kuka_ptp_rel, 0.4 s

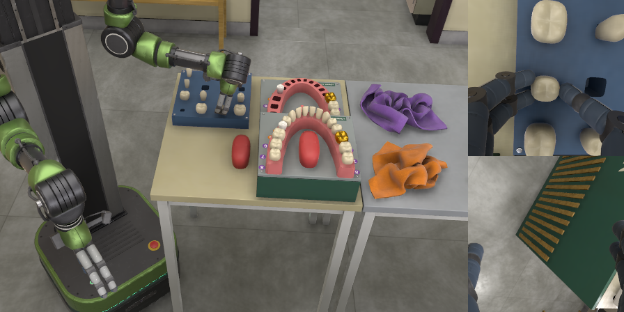R joints 0 15 88 0 -112 0, 617 -221 162, 53 0 -85, 85 0 53, 126, tips 0 -75 146, 12 74 147, -12 74 147. L joints 38 -12 99 -42 -105 -89, 218 421 54, -21 -13 -97, -74 67 7, 23, tips 0 21 145, 12 -19 146, -12 -18 147. Torso joints 767. Base. Camera 1276 -369 1153, -55 44 -71, 62 79 1

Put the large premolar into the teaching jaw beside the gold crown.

L: PTP_REL {A1 0.06, A2 -0.31, A3 2.48, A4 -0.42, A5 -1.56, A6 -1.57}
L: GRIP(4.9)
L: SET_thumb({thumb_x 0.0, thumb_y -10.4, thumb_z -3.9})
L: SET_index({index_x 0.0, index_y 7.4, index_z -2.7})
L: SET_middle({middle_x 0.0, middle_y 6.0, middle_z -3.0})
